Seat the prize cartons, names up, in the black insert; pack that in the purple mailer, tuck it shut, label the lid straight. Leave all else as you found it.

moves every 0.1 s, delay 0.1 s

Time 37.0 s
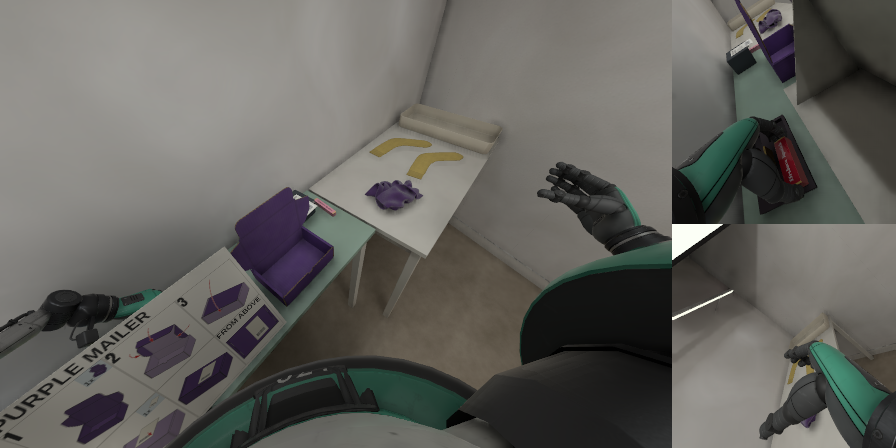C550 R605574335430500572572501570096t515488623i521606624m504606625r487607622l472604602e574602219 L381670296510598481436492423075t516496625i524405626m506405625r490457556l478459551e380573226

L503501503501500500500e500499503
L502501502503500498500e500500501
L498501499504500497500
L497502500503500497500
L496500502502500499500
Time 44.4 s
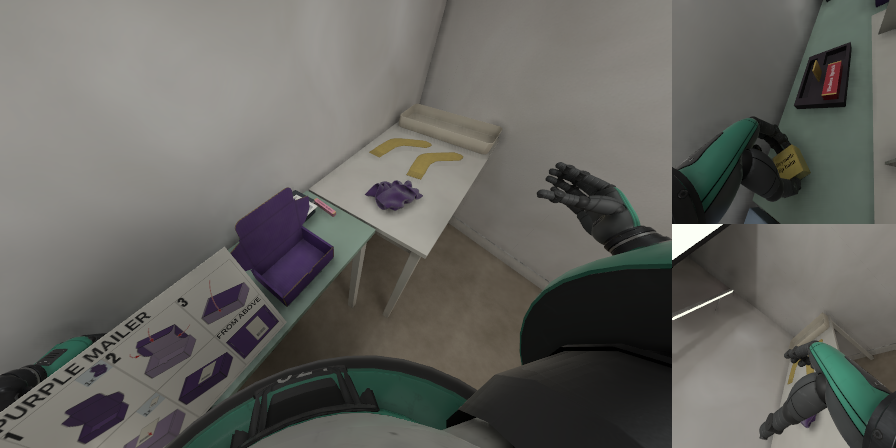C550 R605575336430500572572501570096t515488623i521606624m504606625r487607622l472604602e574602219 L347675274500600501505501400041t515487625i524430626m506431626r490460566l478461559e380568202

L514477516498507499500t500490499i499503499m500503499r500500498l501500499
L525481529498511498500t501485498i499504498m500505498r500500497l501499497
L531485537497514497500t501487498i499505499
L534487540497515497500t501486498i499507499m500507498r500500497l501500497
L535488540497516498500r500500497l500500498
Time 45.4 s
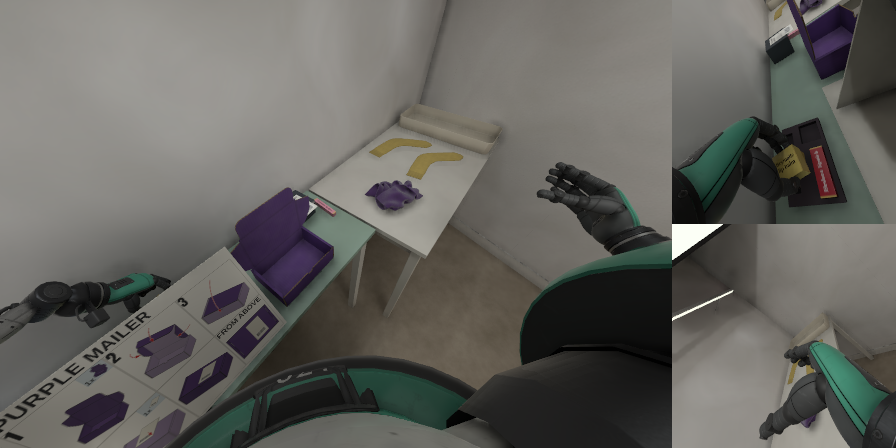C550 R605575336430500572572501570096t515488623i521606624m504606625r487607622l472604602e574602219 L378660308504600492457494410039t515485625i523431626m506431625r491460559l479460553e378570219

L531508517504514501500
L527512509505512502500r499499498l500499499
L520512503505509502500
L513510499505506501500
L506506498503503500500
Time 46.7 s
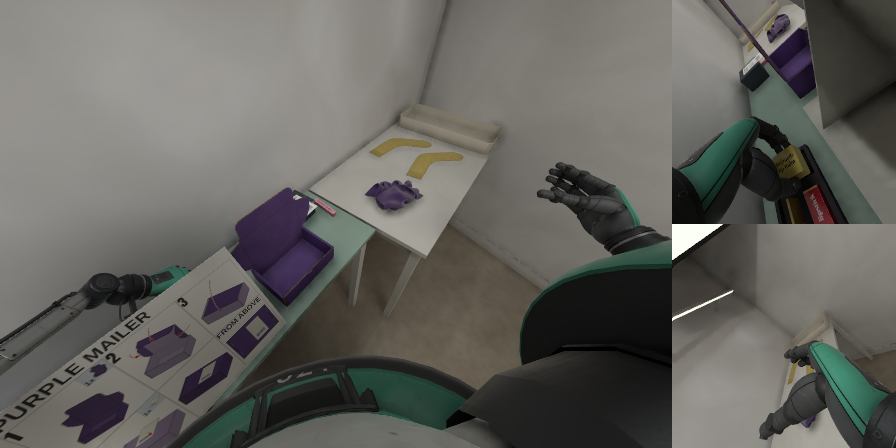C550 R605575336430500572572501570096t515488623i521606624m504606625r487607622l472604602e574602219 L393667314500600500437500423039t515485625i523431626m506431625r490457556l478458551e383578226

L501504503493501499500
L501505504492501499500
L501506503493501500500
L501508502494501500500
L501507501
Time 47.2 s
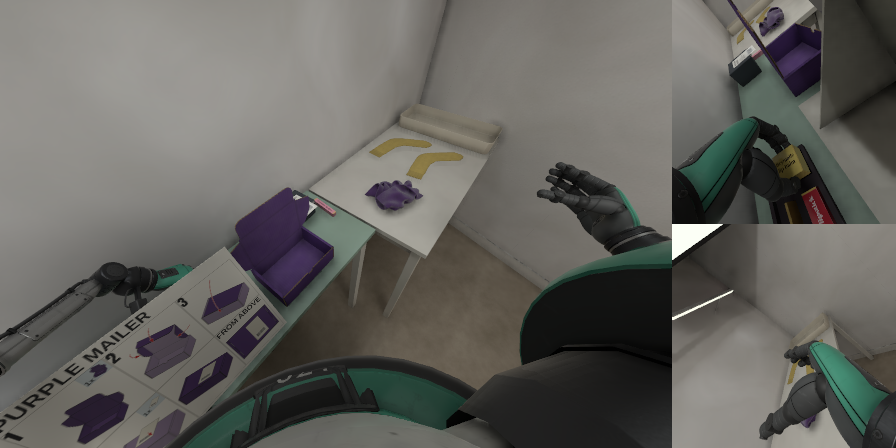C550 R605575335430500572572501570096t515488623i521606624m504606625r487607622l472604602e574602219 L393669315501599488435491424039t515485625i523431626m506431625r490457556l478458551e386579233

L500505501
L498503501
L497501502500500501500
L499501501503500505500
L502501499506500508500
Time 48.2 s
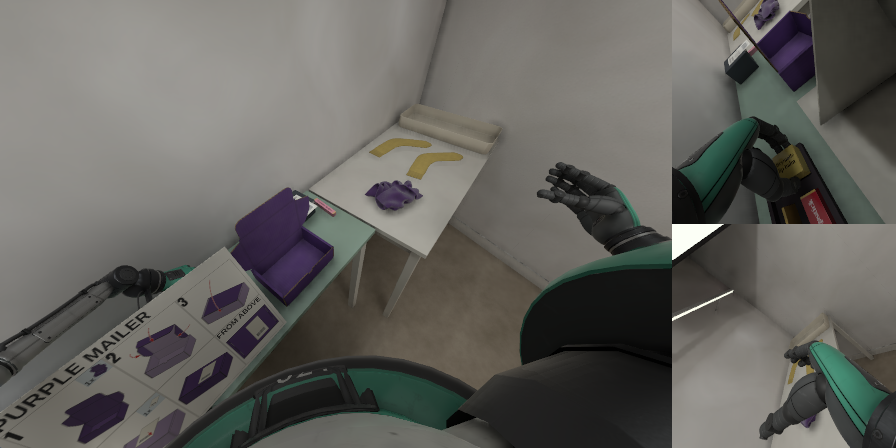C550 R605575336430500572572501570096t515488623i521606624m504606625r487607622l472604602e574602219 L394672317495600493435491424039t515485625i523431626m506431625r490457556l478458551e387581233

L498502497505500496500
L499503498503500497500
L500503499501500499500
L500503500
L500503500
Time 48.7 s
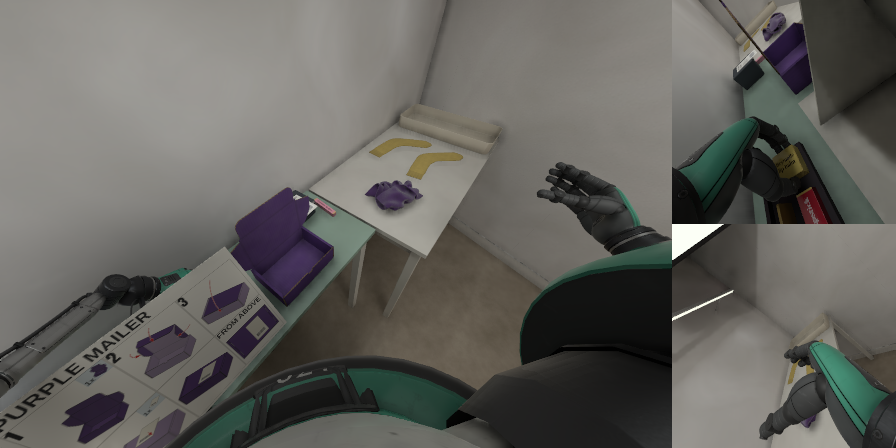C550 R605575336430500572572501570096t515488623i521606624m504606625r487607622l472604602e574602219 L394674316501600500435500424039t515485625i523431626m506431625r490457556l478458551e388582230

hold
hold
hold
Lt501493499i500503499m500503499
L499499499t500501500i500501500m500501500
L498499498i500499500m500499500
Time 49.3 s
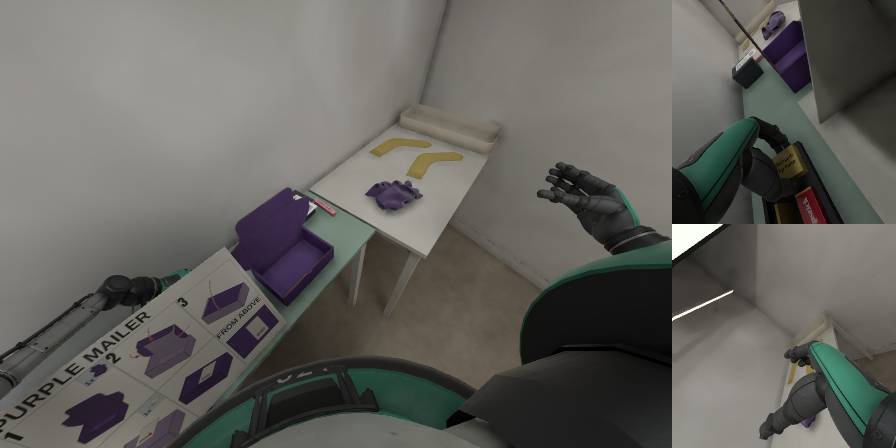C550 R605575336430500572572501570096t515488623i521606624m504606625r487607622l472604602e574602219 L394674316500600500435500424040t515486625i524430626m506431625r490457556l478458551e388583230

L498498497t500501500i500498500m500498500
L498489498t500501500i500497500m500497500
L498480499499498500500t500502500i500497500m500497500
L495479501498493500500t500505500i500491500m500491500r500502504l501501503
L491484502497488500500t500502500l500501503e489485496
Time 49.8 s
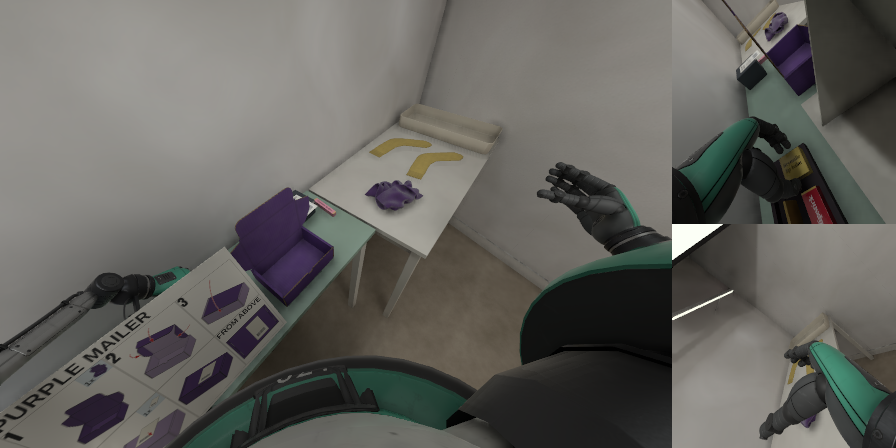C550 R605575336430500572572501570096t515488623i521606624m504606625r487607622l472604602e574602219 L392669315500600499437499422047t515488625i524427626m506427626r490457556l478458551e386580228

L488489503496485500500t500499500r500502507l501502506
L488492503495483500500t500496500r500500504l500501503
L489494503495483499500r500500504
L488494503495483500500r500500502l500500502
L490495501495484500500r500500502
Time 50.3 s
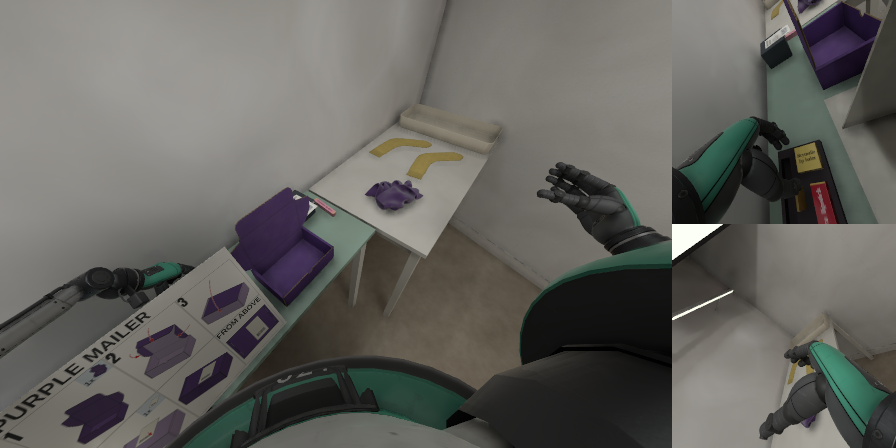C550 R605575336430500572572501570096t515488623i521606624m504606625r487607622l472604602e574602219 L386664316502600491463492408053t515487625i524420626m506420626r490459563l478460556e381574227

L492496499496484500500r500500502
L493498498496484500500l501500502
L495498498497484500500r500501501
L495498498497484500500r500501501
L495499497496484500500
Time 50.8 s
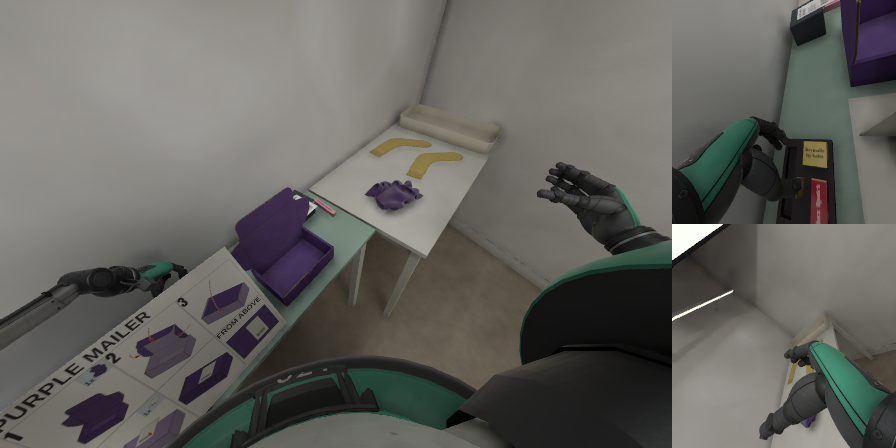C550 R605575336430500572572501570096t515488623i521606624m504606625r487607622l472604602e574602219 L382662316506599484492485401052t515487625i524420626m506420626r490459566l479461559e380571226

L496499497496484500500
L497499497497484500500
L497500496497484500500
L497500496497485500500
L498499496497485500500
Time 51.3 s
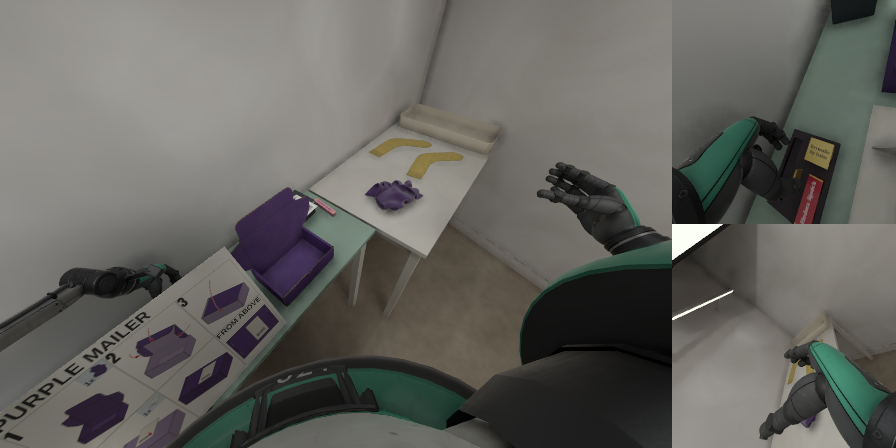C550 R605575336430500572572501570096t515488623i521606624m504606625r487607622l472604602e574602219 L380662313511597480522478405052t515487625i524420626m506420626r490460566l479461559e379570225

L497499496497485500500
L497500496498485500500
L498501496498485500500
L499501495497485500500
L499500495497485500500
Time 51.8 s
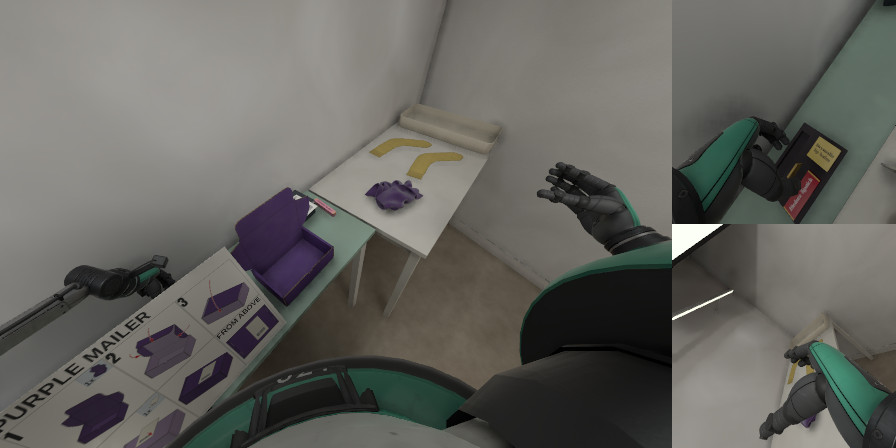C550 R605575336430500572572501570096t515488623i521606624m504606625r487607622l472604602e574602219 L379662311517596480548474416052t515487625i524420626m506420626r490460566l479461559e379571224

L499500495497485500500
L499500495497486500500
L499501495497487500500e500499502
L499501495498488500500
L498500497498490500500
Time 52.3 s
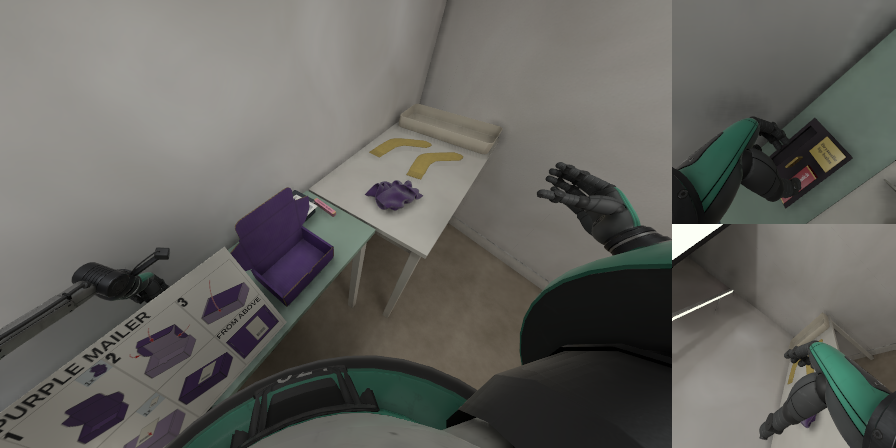C550 R605575336430500572572501570096t515488623i521606624m504606625r487607622l472604602e574602219 L379662308522595480568470433052t515487625i524420626m506420626r490460566l479461559e380572224

L499500498499493500500
L500500499499496500500
hold
L500499500500500500500
hold
hold
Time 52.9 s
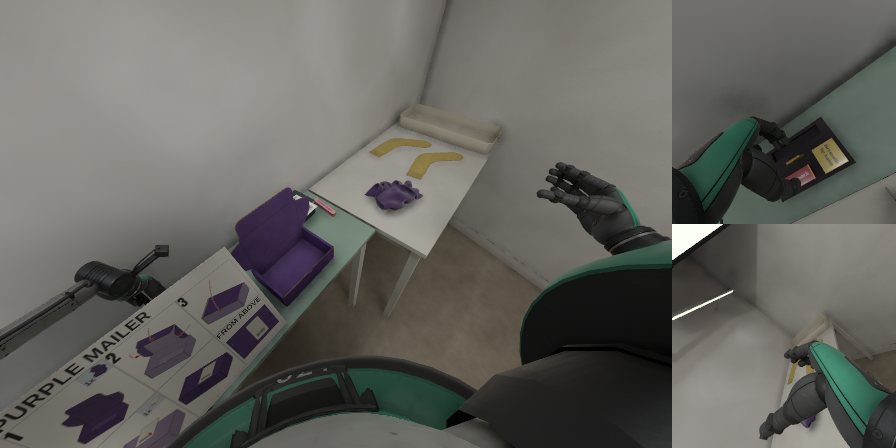C550 R605575336430500572572501570096t515488623i521606624m504606625r487607622l472604602e574602219 L379662308524595481574469440052t515487625i524420626m506420626r490460566l479461559e380572225

L500500500
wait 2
L500503500t500495500i500505500m500506500
L500506500
L500508499t500495500i500505500m500506500
L500509499500501500500t500495500i500506500m500506500
L501509499t500496500i500506500m500506500
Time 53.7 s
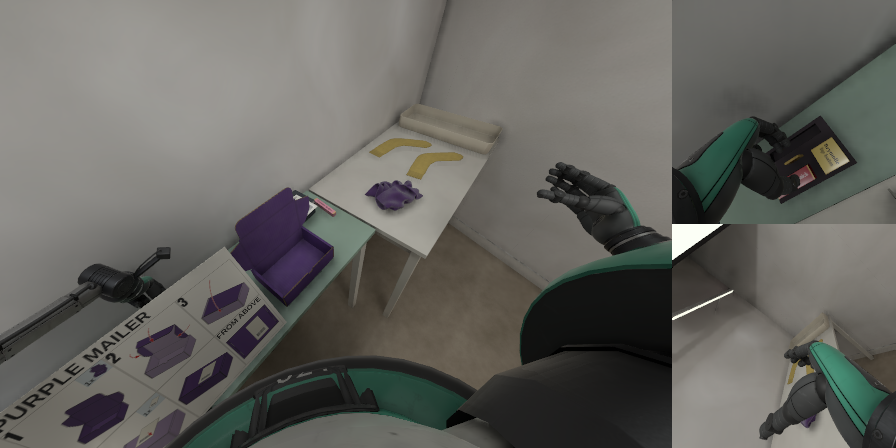C550 R605575336430500572572501570096t515488623i521606624m504606625r487607622l472604602e574602219 L379665307524595481574469440042t515482625i524425626m506426626r490460566l479461559e381573225

L500509499t500495500i500506500m500506500
L500509500t500495500i500507500m500506500
L500509500t499494500i500507500m500506500
L500507500t499494500i500507500m500506500
L500505500t500494499i500507499m500506499
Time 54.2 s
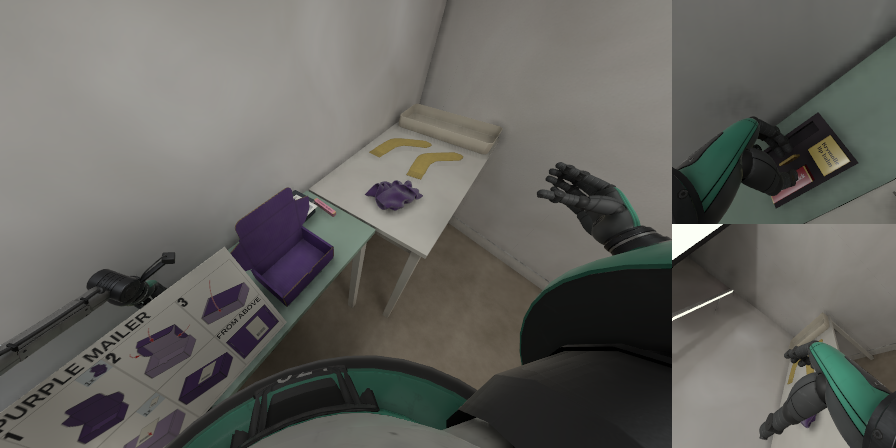C550 R605575336430500572572501570096t515488623i521606624m504606625r487607622l472604602e574602219 L379670307524595480574469440024t515474625i524435626m506436626r490460566l479461559e382576226

L500504500t500494499i500507499m500506499
L500504500t500495500i500506500m500506500
Li500504500m500505500
L500501500t500496500i500505500m500505500
L500501500t500495500i500506500m500505500
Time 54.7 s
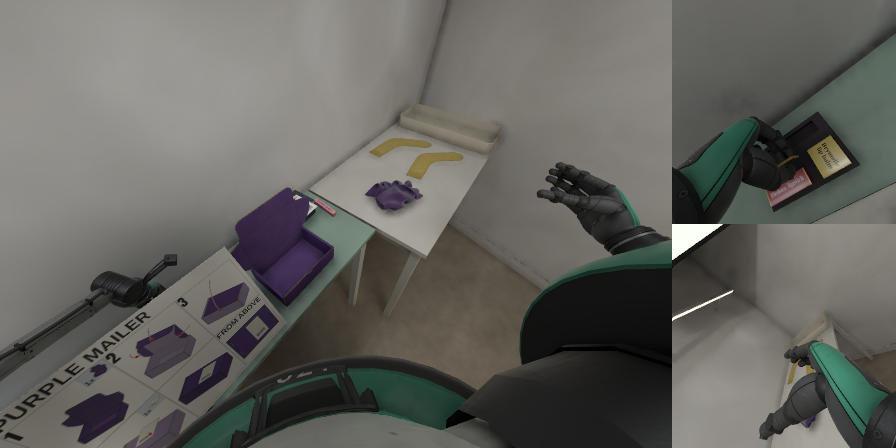C550 R605575336430500572572501570096t515488623i521606624m504606625r487607622l472604602e574602219 L379672307524595480574469440008t515467625i524444625m506444625r490460566l479461559e383577227

Lt500494500m500504500
Lt500499500i500501500m500501500
Lt501491497i498504498m499503498r500500499l500500499
Lt502483493i498507496m499507495r500500497l500500497
Lt502478491i497510495m499509494
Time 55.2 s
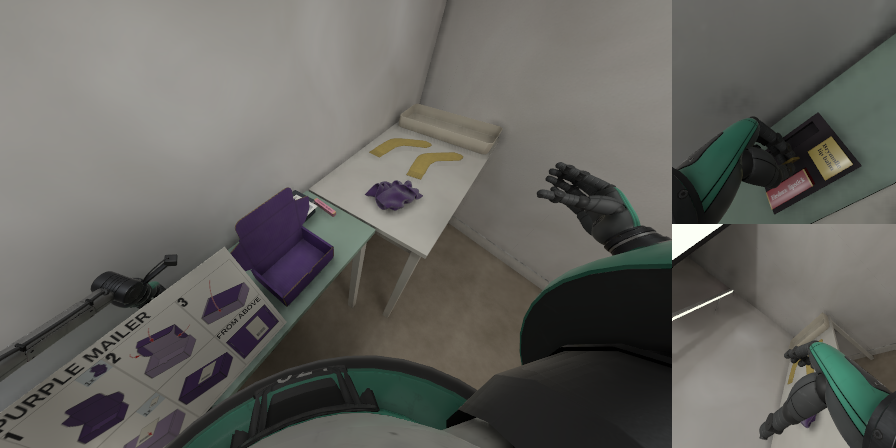C550 R605575336430500572572501570096t515488623i521606624m504606625r487607622l472604602e574602219 L379672307524595481574469440001t515464625i524448626m506448625r490460566l479461559e383577227

Lr500500497
L500498500i497511496m499509496r500500497l501499498
L500491500l501499498
L500482500500500501500r500500497l501499498
L501474499502500503500m500510495r500500497l500500498
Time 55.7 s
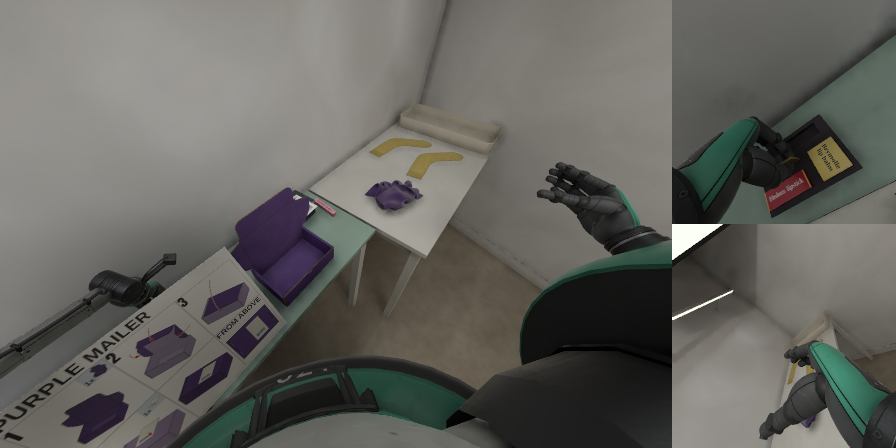C550 R605575335430500572572501570096t515488623i521606624m504606625r487607622l472604602e574602219 L379670307524595481574470440000t515462624i523448626m505448625r490460561l479460555e383576226

L501468499504500505500
L501467499506500506500r500499497l500500498
L501470499506500506500
L501477499504500505500
L501483500503500504500r500499499l500499499
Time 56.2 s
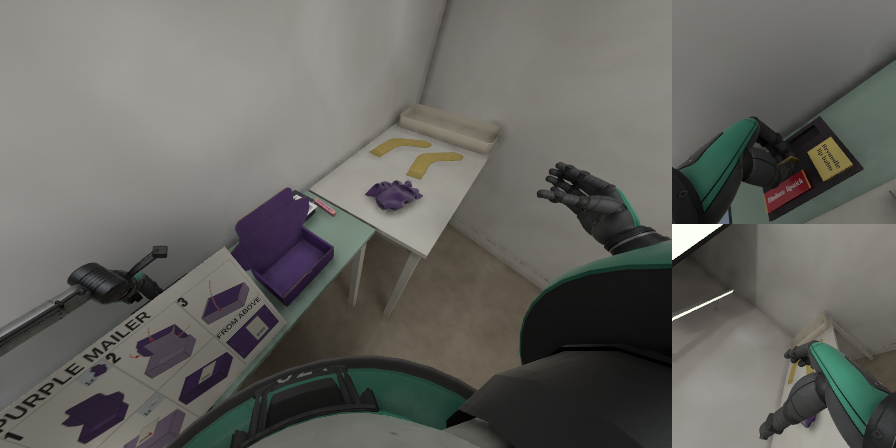C550 R605575336430500572572501570096t515488623i521606624m504606625r487607622l472604602e574602219 L379654307514598489576483438000t515462624i523448626m505448625r490459557l479460552e378568220

L500491500
hold
L500500500500500500500r499499499
hold
hold
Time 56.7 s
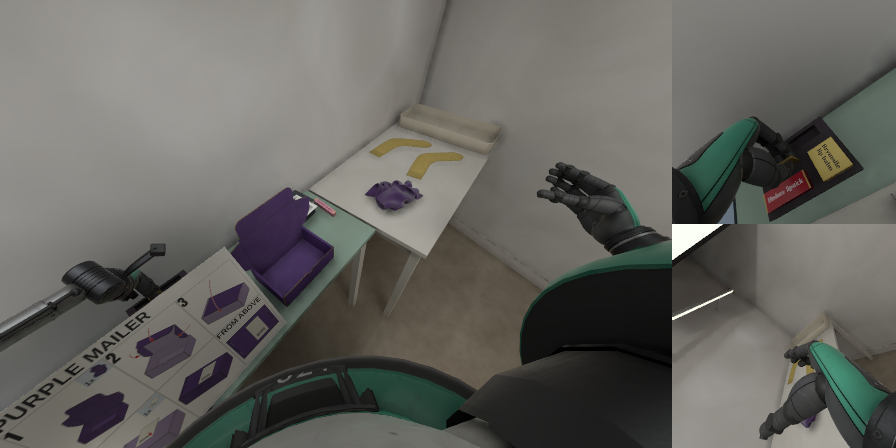C550 R605575336430500572572501570096t515488623i521606624m504606625r487607622l472604602e574602219 L379651307511599491577486437000t515462624i523448626m505448625r490458556l478459551e377566218

hold
L503489503500501500500
L506477507500502500500
L509465510500503500500
L511458512500504500500
L513454513500505500500
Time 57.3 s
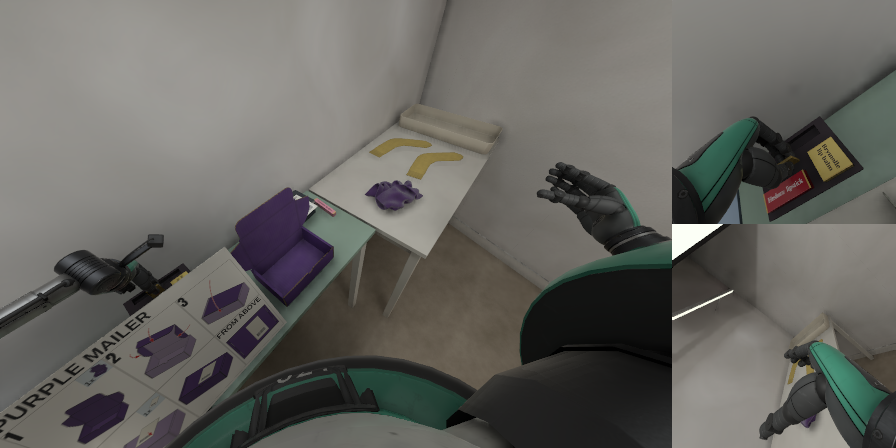C550 R605575336430500572572501570096t515488623i521606624m504606625r487607622l472604602e574602219 L381642310510599491575487435000t515462624i523448626m505448625r490458556l478459551e376564219

L514452514500505500500e496489507
L517452515501505500500t501481493r500499500
L520454514501505499500
L525456514500506499500
L529459513500506500500
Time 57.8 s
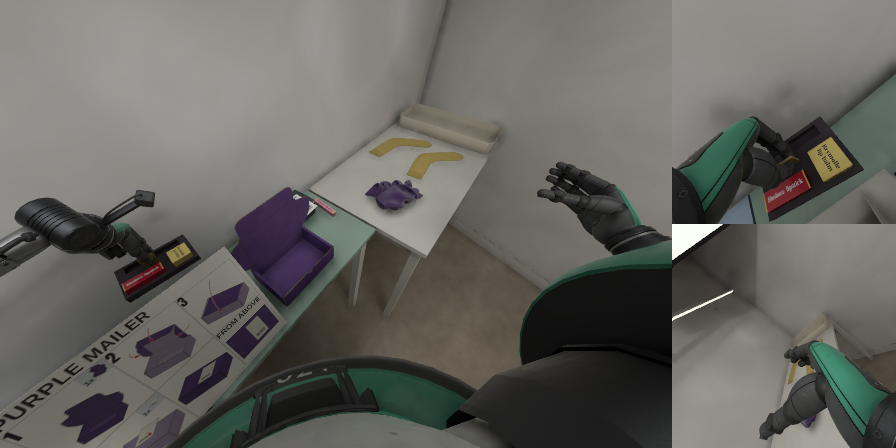C550 R605574335430500572572501570096t515488623i521606624m504606625r487607622l472604602e574602219 L390616317509599492569488428000t514462624i523448626m505448625r490457556l478459551e374559222

L534464512500506500500
L539468512500506500500
L544475510501507500500
L548481508501507500500
L549488507500506500500e514508531
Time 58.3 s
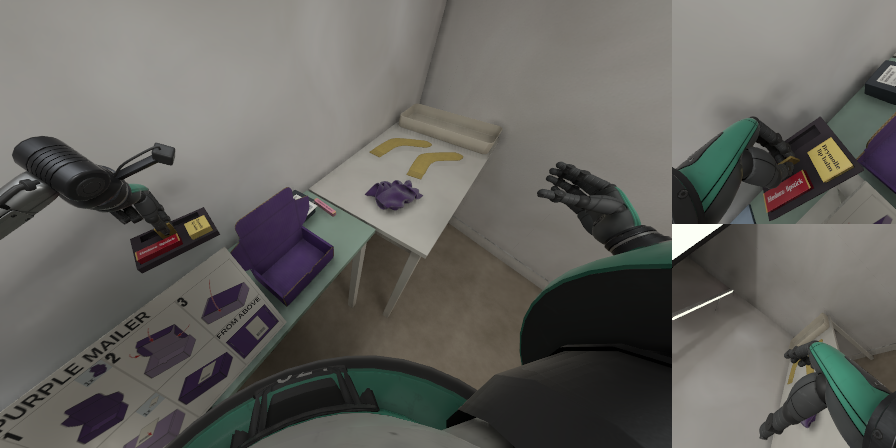C550 R605574335430500572572501570096t515488623i521606624m504606625r487607622l472604602e574602219 L409598324508599492559489420000t514462624i523448626m505448625r490457556l478459551e378563235

L551494506500506500500
L552498506500506500500
L552500506500505500500
L551502508501504500500
L551504509501503499500
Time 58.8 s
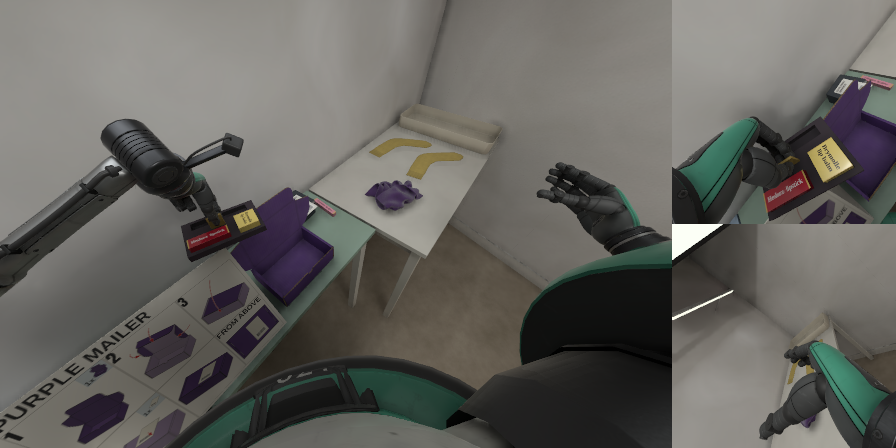C550 R605575336430500572572501570096t515488623i521606624m504606625r487607622l472604602e574602219 L437595327507599491550489414000t514462624i523448626m505448625r490457556l478459551e388569253

L551506511500502499500e531507531
L550508512e533504530
L548511514500500500500
L546514516500499500500
L545517518
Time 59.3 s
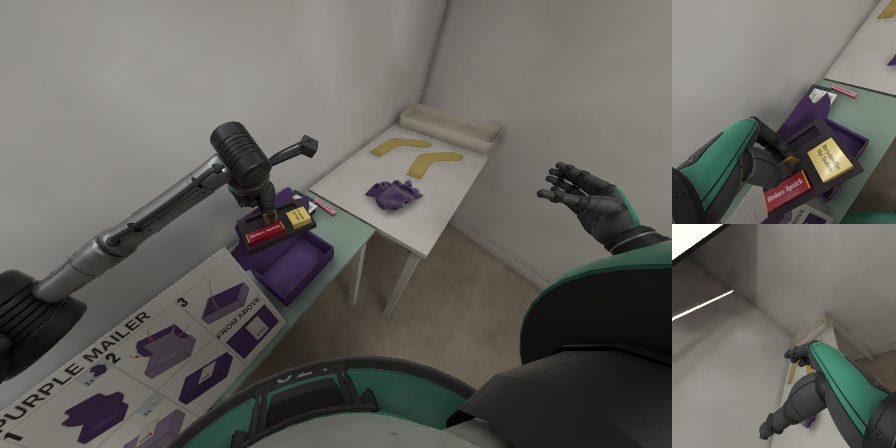C550 R605575336430500572572501570096t515488623i521606624m504606625r487607622l472604602e574602219 L464599334506599491548489413000t514462624i523448626m505448625r490457556l478459551e406573269

L544518519
L542519521501502499500
L541521522501505499500
L539522523502508500500e532497511
L537522523502511500500e529495509
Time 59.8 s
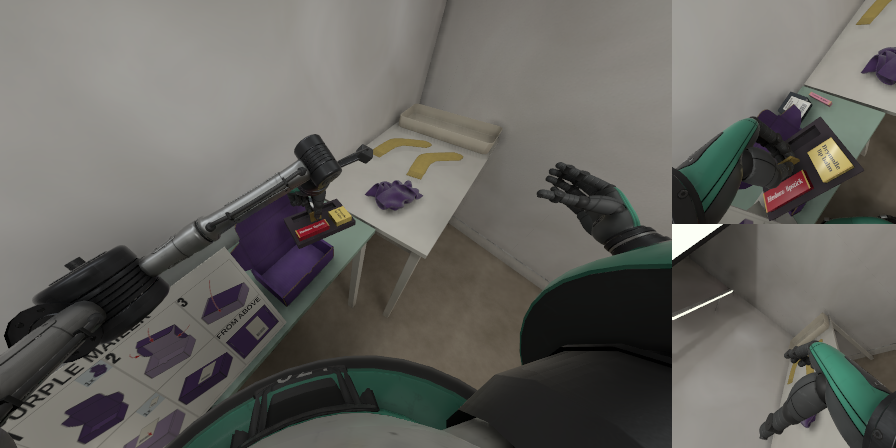C550 R605575336430500572572501570096t515488623i521606624m504606625r487607622l472604602e574602219 L488609345506599491545489412000t514462624i523448626m505448625r490457556l478459551e427574279

L533522523502513500500e525493508
L528520521502513500500e520489508
L520516516502511499500e513487508
R500499500 L513510511502508499500e507488506
L505504506e502493503
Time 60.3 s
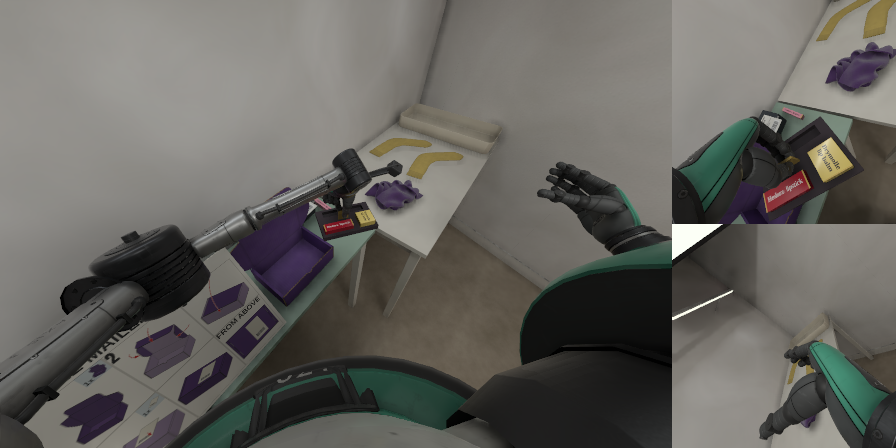C550 R605574335430500572572502570096t515488623i521606624m504606625r487607622l472604602e574602218 L505621356503600492525491404000t514462624i523448626m505448625r490457556l478459551e441569284

L500501502501501499500
hold
Lt501481493i497512495
hold
B500497503
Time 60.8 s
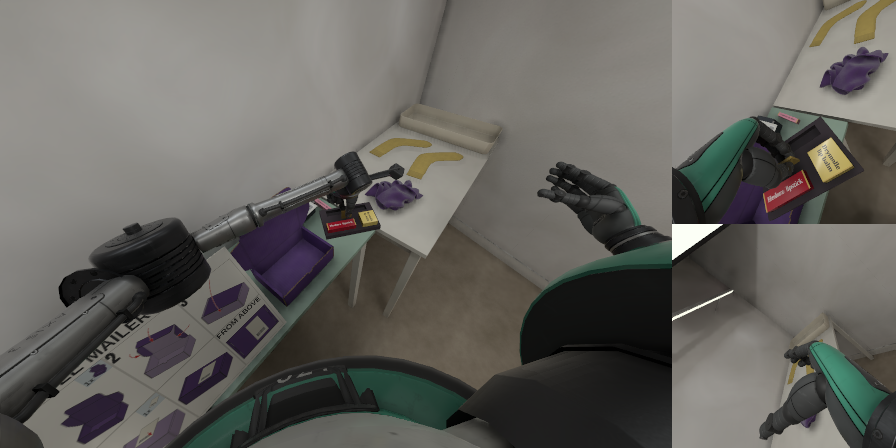C550 R605574336430500572572501570096t515488623i521606624m504606625r487607622l472604602e574602219 L507622357504600493522493403000t514462624i523448626m505448625r490457556l478459551e442567284

B499492508
B499487514
B499482519
B498476525
B498471530
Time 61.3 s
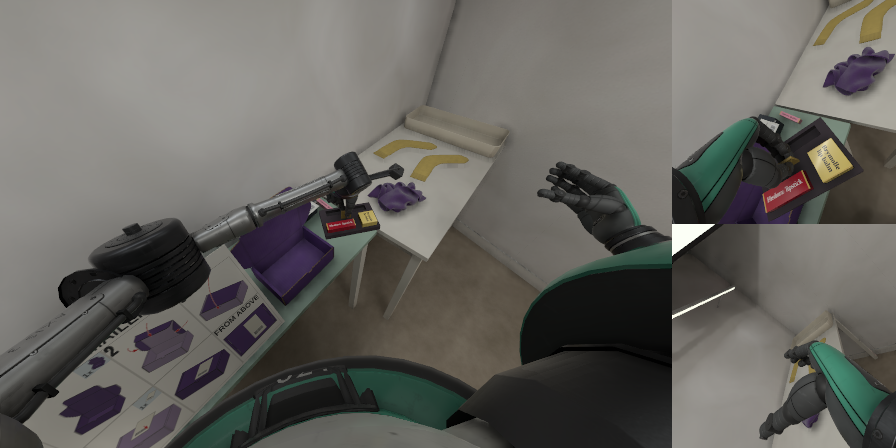C550 R605574336430500572572501570096t515488623i521606624m504606625r487607622l472604602e575602219 L507622357504600493522493403000t514462624i522448626m505448625r490457556l478459551e442567285

B498467534
B498463538
B498459543
B498456546
B498454547
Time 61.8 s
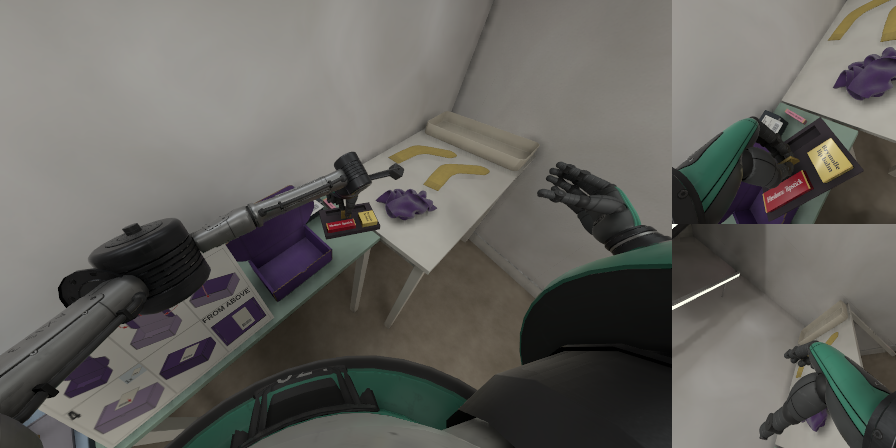C550 R605574336430500572572501570096t515488623i521606624m504606625r487607622l472604602e575602219 L507622358504600493522493403000t514462624i522448626m505448625r490457556l478459551e442567285

B498453549
B498452550
B498451551
B498451550
B498453549
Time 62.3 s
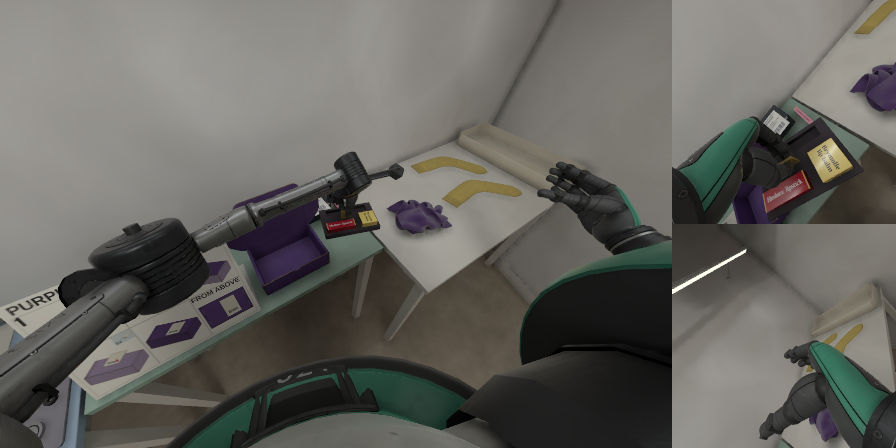C550 R605574336430500572572501570096t515488623i521606624m504606625r487607622l472604602e574602219 L507622357504600493522493403000t514462624i522448626m505448625r490457556l478459551e442567285

B498454548
Lt500481493 B498456545
B498460542
B498464538
B498467534
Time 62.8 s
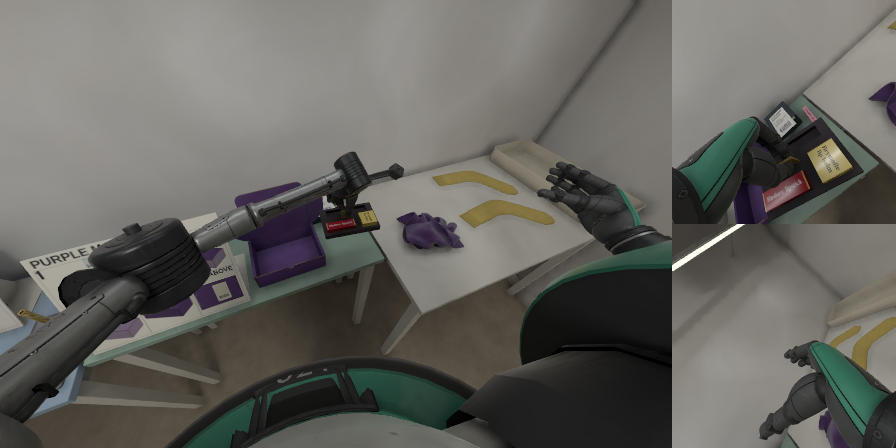C550 R605575336430500572572502570096t515488623i521606624m504606625r487607622l472604602e574602219 L506622357504600493522493403000t513462624i522449626m505448625r490457556l478459551e441567284

B498471530
B498476525
B499482519
B499487513
B499492508
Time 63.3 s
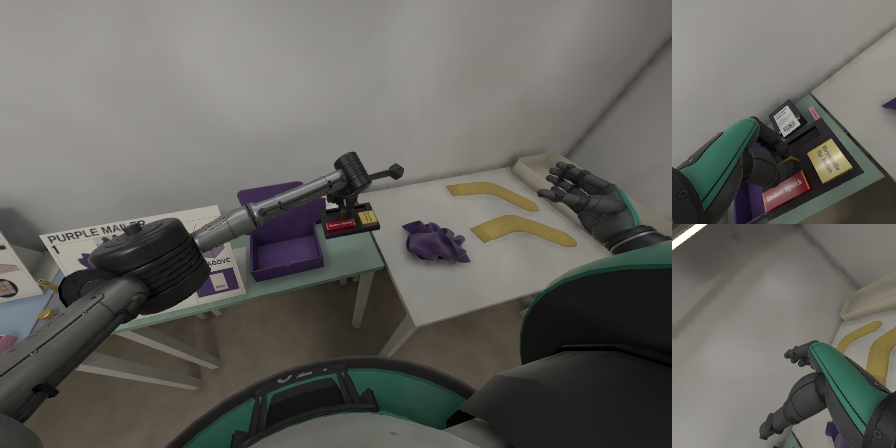C550 R605575336430500572572502570096t515488623i521606624m504606625r487607622l472604602e573602219 L506622357504600493522493403000t513462624i522449626m505448625r490457556l478459551e441567284

hold
hold
hold
hold
hold
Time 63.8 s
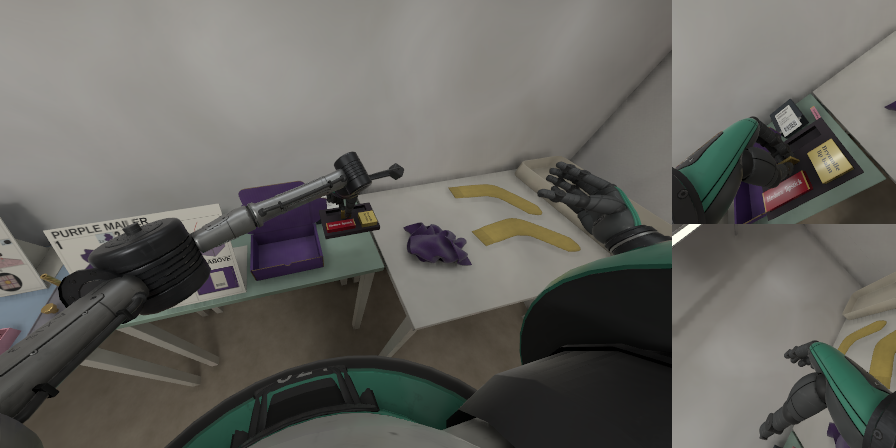C550 R605574336430500572572501570096t515488623i521606624m504606625r487607622l472604602e575602219 L507622357504600493522493403000t513462624i522449626m505448625r490457556l478459551e442567285

hold
R500503500 L500502500e502508498
R499508500e497511503 L499508500e504521494
R499515500e495520505 L499517499e506533493
R500522500e495524504 L500523499e507538492
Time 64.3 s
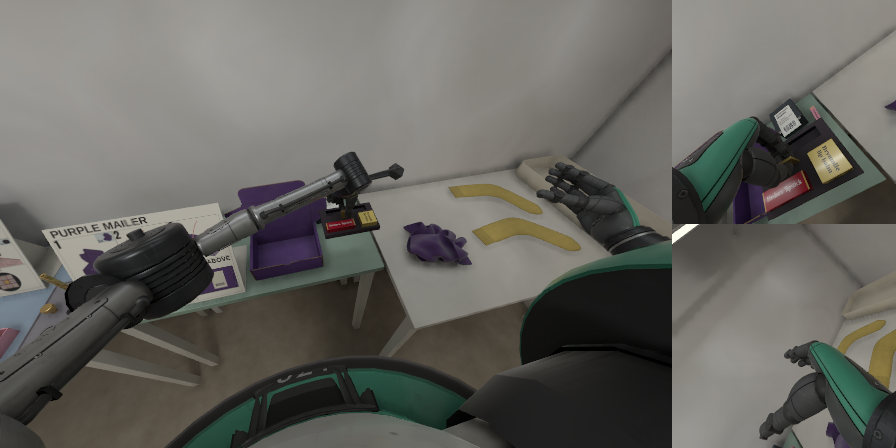C550 R605575336430500572572501570096t515488623i521606624m504606625r487607622l472604602e573603219 L507622357504600493522493403000t513462624i522449626m505448625r490457556l478459551e442570283

R500527500e494525504 L500527500e508538492
R500523500e496523503 L500523500500500500500e506533494
R500519500e499521502 L500519500e505529496
R500518499e499521502 L500518500e504528497
R500518499e499521502 L500519499e504528497
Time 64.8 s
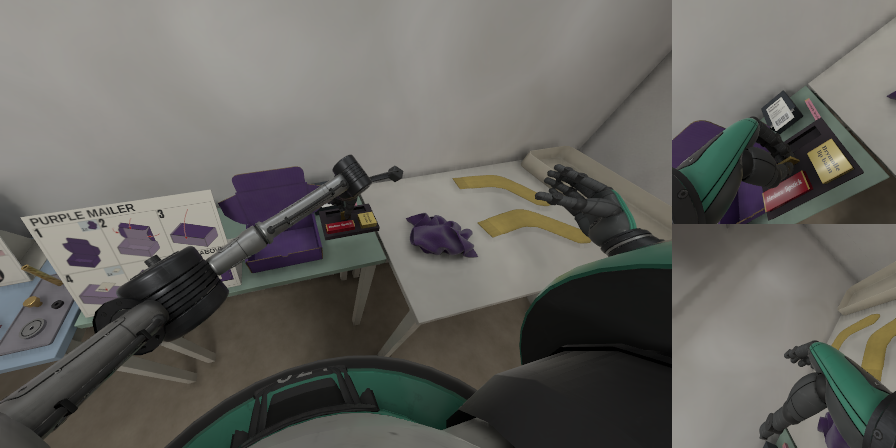C551 R605576335430500572572502570096t515488623i521606624m504606625r487607622l472604602e571604220 L507624356504600493522492403000t513462624i522449625m505448625r490457556l478459551e446577278

R500519500e498521502 L500520500e504528497
R500519500e498521503 L500520500e505528497
R500518500e498521503 L500518500e505528497
R499518500e498521503 L500518499e506529496
R499516500e499521503 L500516500e507529496
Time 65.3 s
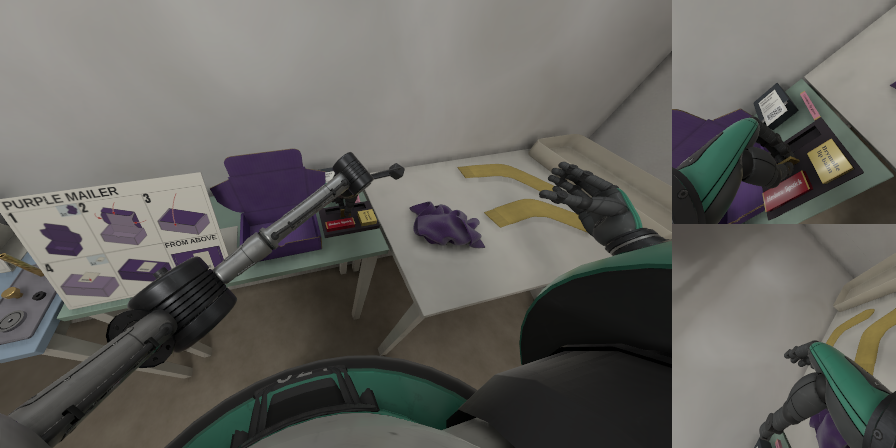C552 R606575332430500572572502570096t515488623i521606624m504606625r487607622l472604602e571603219 L507623354504600493522492403000t513462624i522449625m505448625r490457556l478459551e449581274

R500511499e501519503 L500510500e508526497
Re501510502 Le508516496
R500499500
hold
L499501499
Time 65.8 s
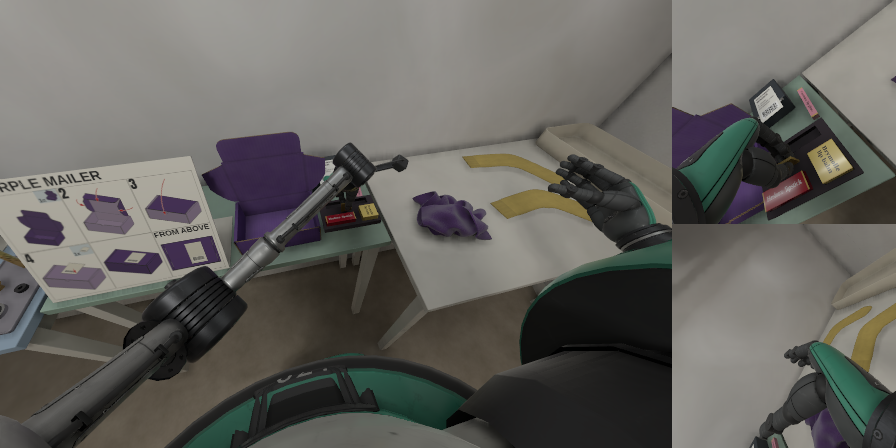C553 R606572330430500572572501570096t515488623i521606624m504606625r487607622l472604602e571603218 L508619352504600493522493403000t513462624i522449625m505448625r490457556l478459551e453584270

hold
L501503501
L505509503500499501500e502495503
L509516505e503491507
L509522505501499500500e501491507
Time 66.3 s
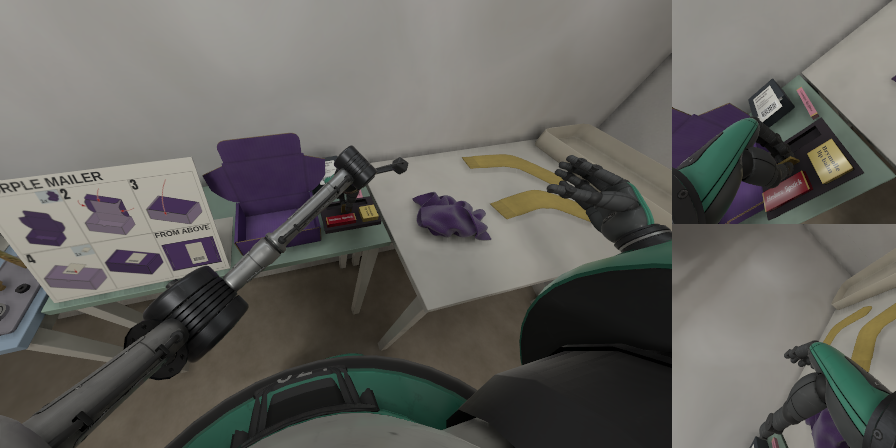C553 R606572331430500572572501570096t515488623i521606624m504606625r487607622l472604602e571603218 L509622353504600493522493403000t513462624i522449625m505448625r490457556l478459551e453584271

L506526503e500493506
L502526502e499494505
L500524501500500500500e499496503
L499519500e499498502
L500513500e499499502
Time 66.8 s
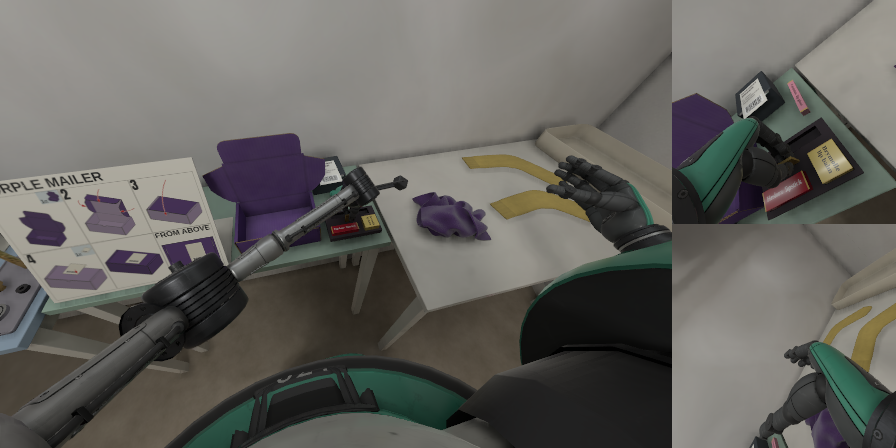C553 R606573331430500572572501570096t515488623i521606624m504606625r487607622l472604602e571603218 L511635355503600494523493403000t513462624i522449625m505448625r490457556l478459551e454580274

L500509500e499498502
L500507500e500498501
Le500498500
hold
hold
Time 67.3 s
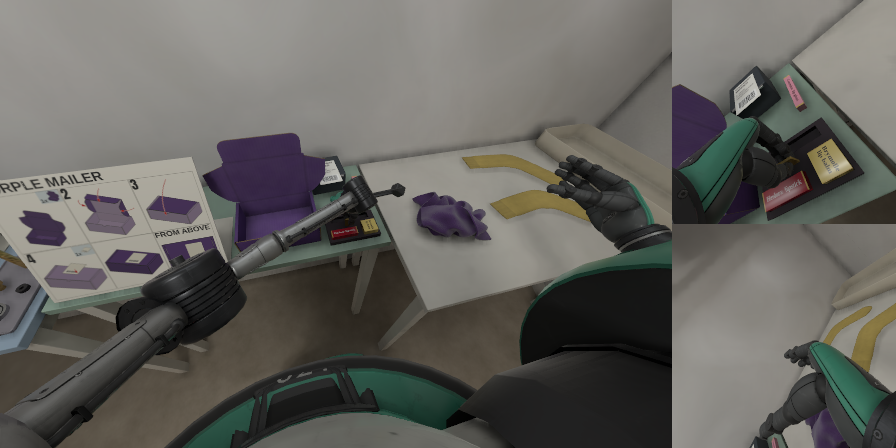C553 R606572331430500572572501570096t515488623i521606624m504606625r487607622l472604602e571603219 L511640355503600494523494403000t513462624i522449625m505448625r490457556l478459551e453579275

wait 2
Ri501500500r500489501l500498501
Ri502500500m501500500r500458494l502476507
Ri502500500m502500500r502437467l506446496
Rm502500500r503449447l507439468
Rr502476456l505461455
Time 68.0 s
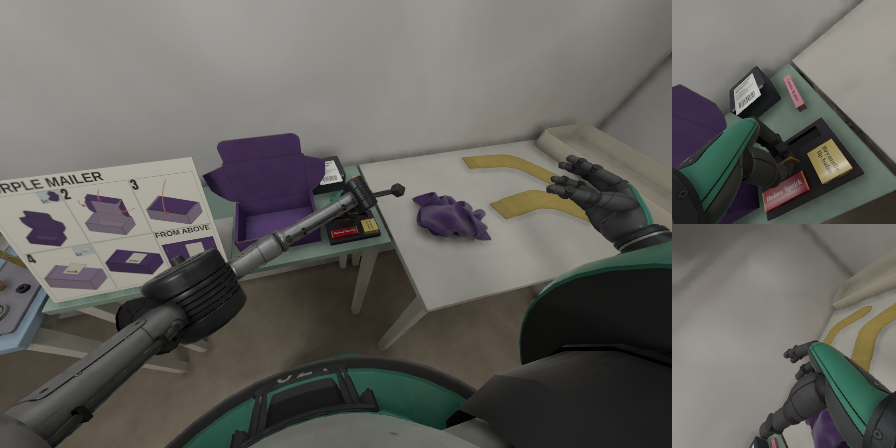C553 R606573331430500572572501570096t515488623i523605624m505606625r488563614l474577609e571603219 L511640355503600494523494403000t513462624i522449625m505449625r490457556l478459551e453579275

Rl501489465
Rr500500496l500501484
Ri501498501r500501496 Lt501482493i499511495m500509495
R501497507499500500500t500506501i501491501m500494500r500501496l501500497 Lt500491497i500505498m500504498
R502493517497501499500t500511501i500486501m500488500 Lt500501500i499500500m500500501e498498502
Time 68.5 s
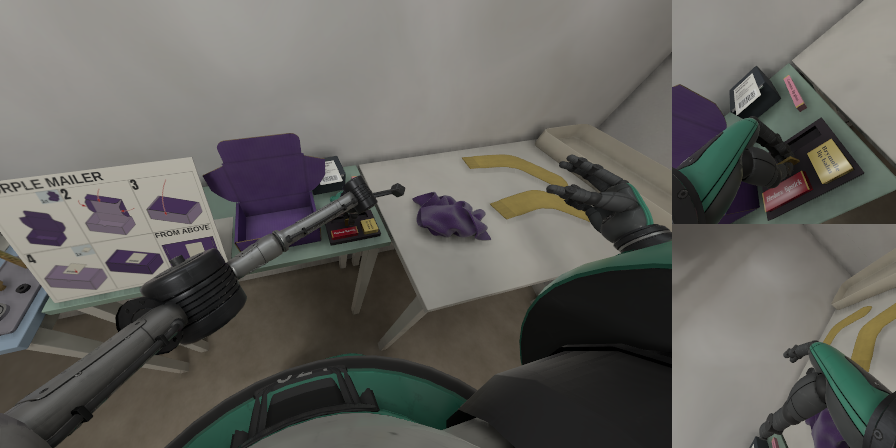C553 R606573331430500572572501570096t515488623i523605624m506606625r490540569l478539562e571603219 L511640355503600494523494403000t513462624i522449625m505449625r490457556l478459551e453579275

R504489529495502498500t500511501i500488500m500488500 Li499499500m500499500
R505485539494503497500t500512500i500490500m500488500l500500499 L500501500t500501500i499498500m500498500e498497503
R504483546492504497500t500513500i500489500m500488500 Lt500502500i500498500m500498499e497495503
R501484550491505496500t500513500i500488500m500488500e535488538 Lt500503500i500497500m500497500
R496489551489505495500t500513500i500490500m500488500e529488542 L500492500t501509500i500488500m500490500r500500503l500501503e495493505
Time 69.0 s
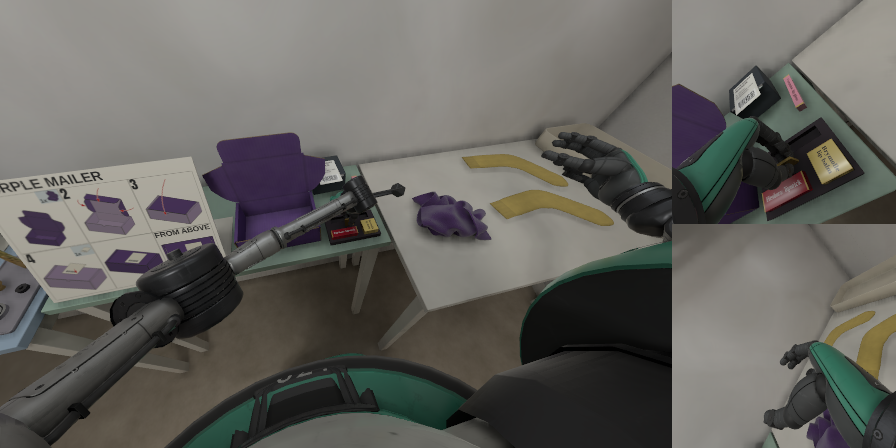C553 R608566347433509574574505567068t515505624i524586626m506589625r490540566l479539560e586600228 L511640355503600494523494403004t513465624i522447626m505446625r490457556l478459551e452577277

R489494550488506495500t500505500i500499500m500498500 L500481499t501511500i501486500m501486500r500500504e491487509
R482502545487507495500t501516498i499493499m500493498r500501498l500500498 L494468499501500499500t502507500r500501503l501503504e481482513
R475510539487507494500t500501500i500499500m500497500r500501500l501500500 L488459497r500502506l501501504e470474514
R469517531487506494500t500506499i500494499m500495499r500500499 L480455495501500499500i501498500l501501504e463470514
R466522523488506494500t499495501i501501500m500500501r500500501l500500501 L475454493501500499500r500500503e460474508
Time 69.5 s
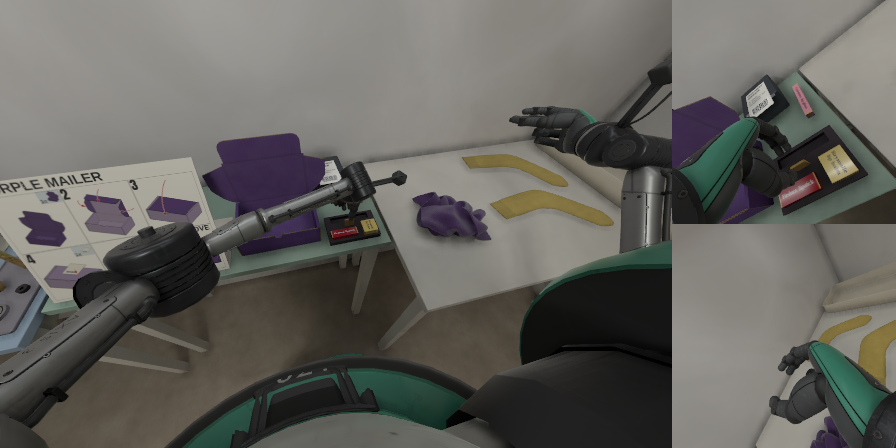C553 R601566373442531575581511557039t516522624i523575625m506577624r490541565l479539558e597593250 L509628354504600495523495403028t515475624i523432626m506432625r490458561l479461556e444569281

R465526516489506495500i500501500 L472453492501500498500r500500502l500500502e461481502
R464527511490505495500 L472452492501501498500e464484498
R464528508490504496500 L472452492501501498500l500500501e467484496
R465529506491504496500 L472452492r500501501e470486495
R466529506491504496500 L471454493501500499500e473490493
